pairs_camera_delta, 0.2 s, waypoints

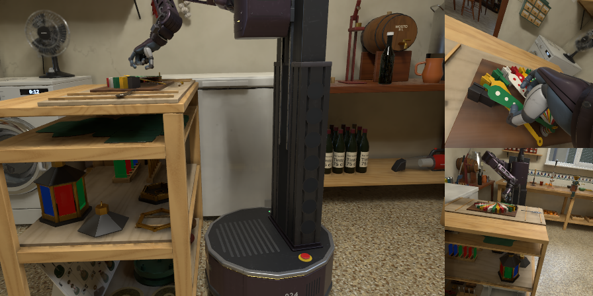R -296 -283 1166, -13 99 11, -91 -16 38, 24, tips 14 14 90, 14 65 91, 5 36 63, -8 34 55, -18 33 50. Base. Camera 944, -2 -96 -27

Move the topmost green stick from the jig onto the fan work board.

position x=+0 y=+7 z=+3 rotation rx=-0.1 ry=+0.0 rz=+0.0 grip=+1 thumb thumb_x=-1 thumb_y=+0 thumb_z=+1 index index_x=+0 index_y=+0 index_z=+0 middle middle_x=+0 middle_y=+0 middle_z=-1 ring ring_x=+0 ring_y=+1 ring_z=+0 little little_x=+0 little_y=+0 little_z=+0 | base forward=+0 left=+0 turn_left=+0.0
